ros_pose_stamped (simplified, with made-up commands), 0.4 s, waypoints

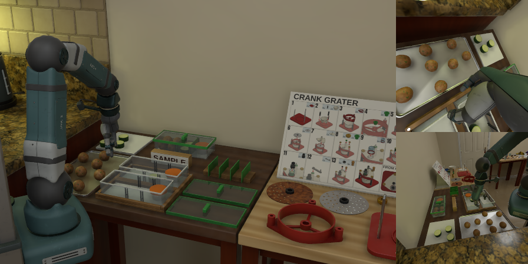R 312 281 104, -17 -45 -88, 40 78 -48, 32, tips 15 14 124, 15 79 125, 6 44 74. Base. Camera -136 -1217 797, 43 82 -38, 89 -46 -1
pose: {position: {x: 0.3118, y: 0.2810, z: 0.1035}, orientation: {x: -0.218, y: -0.944, z: 0.247, w: 0.033}}
gripper: {position: 0.0323}
thumb: {thumb_x: 0.0151, thumb_y: 0.0143, thumb_z: 0.1243}
index: {index_x: 0.0153, index_y: 0.0794, index_z: 0.1252}
middle: {middle_x: 0.0062, middle_y: 0.0437, middle_z: 0.0740}
base: {forward: 0.0000, left: 0.0000, turn_left: 0.000}

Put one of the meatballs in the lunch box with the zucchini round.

pose: {position: {x: 0.2844, y: 0.3020, z: 0.0675}, orientation: {x: -0.342, y: -0.912, z: 0.211, w: 0.082}}
thumb: {thumb_x: 0.0150, thumb_y: 0.0154, thumb_z: 0.1242}
index: {index_x: 0.0153, index_y: 0.0798, index_z: 0.1251}
middle: {middle_x: 0.0062, middle_y: 0.0438, middle_z: 0.0730}
base: {forward: 0.0002, left: 0.0000, turn_left: 0.000}
